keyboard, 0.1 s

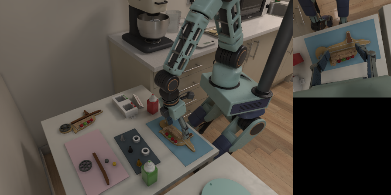R 130 652 640, 23 97 13, 55 -2 -84, 93. Base. Camera 703, -1 60 80, 100 1 0

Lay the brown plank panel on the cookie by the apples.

> a1 f4 x3
